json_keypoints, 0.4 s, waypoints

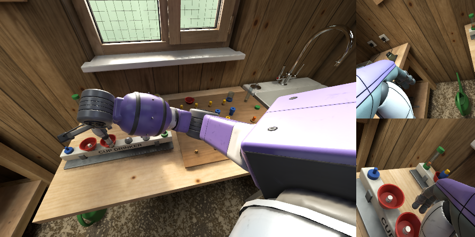R 539 -65 96, 0 0 -100, 100 0 0, 66, tips 15 7 125, 24 88 125, 7 88 125, -10 41 60. L 400 361 341, 0 0 -100, -100 0 0, 96, tips 15 12 123, 21 -106 124, 4 -106 125, -13 -107 122. Base. Head -44 44. Camera 147 -57 475, 52 -50 -70, -69 -72 0
{"right": {"points": [538.8, -64.7, 215.9, 496.0, -65.0, 95.8, 582.2, -65.4, 96.0], "thumb": [15.2, 6.7, 124.8], "index": [24.1, 87.7, 125.3], "middle": [6.6, 88.2, 125.4], "ring": [-10.0, 41.0, 60.4]}, "left": {"points": [399.8, 361.1, 460.7, 341.6, 360.8, 340.7, 457.6, 360.9, 340.6], "thumb": [15.1, 12.0, 123.1], "index": [21.1, -105.7, 124.2], "middle": [4.0, -106.2, 125.3], "ring": [-12.5, -106.9, 121.5]}, "base": [0.0, 0.0, 0.000], "head": [-0.765, 0.769]}

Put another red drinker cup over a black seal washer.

{"right": {"points": [542.3, -195.2, 286.9, 497.2, -198.1, 167.1, 586.5, -193.0, 166.7], "thumb": [15.3, 5.1, 124.7], "index": [24.1, 88.7, 125.3], "middle": [6.5, 89.2, 125.3], "ring": [-10.0, 40.3, 65.4]}, "left": {"points": [399.8, 360.9, 460.4, 341.6, 360.6, 340.4, 457.6, 360.7, 340.3]}, "base": [0.1, 0.1, 0.000]}
